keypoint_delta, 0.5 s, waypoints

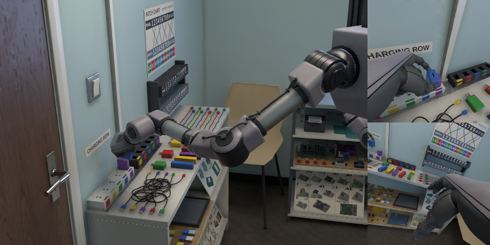R 442 632 1834, -38 91 -15, -83 -26 49, 96, tips 15 -12 123, 26 105 124, 5 106 125, -16 106 122, -40 102 103. L -215 643 1503, 17 80 58, 94 4 -33, 9, tips 21 -38 125, 24 -89 125, 5 -34 76, -11 -33 67, -26 -32 61. Base. Camera 785, -1 34 94, 100 3 0

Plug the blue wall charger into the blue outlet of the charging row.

R500500500t500500500i500500500r500500500 L462550486498482523513486513t504476490i498525497m500500500r500500500l500500501 B500500500
